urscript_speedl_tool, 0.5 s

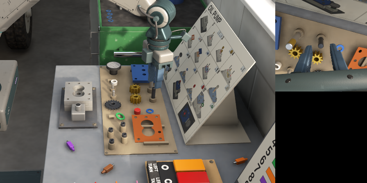R 91 691 1162, -1 100 0, 44 0 -90, 33. Base. Camera 766, 3 53 85, 100 -5 0

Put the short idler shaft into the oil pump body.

speedl(in_tool([-0.002, 0.000, 0.045, 0.00, 0.00, 0.00]), a=5)
rq_move(209)
set_base([0.000, 0.000, 0.000])
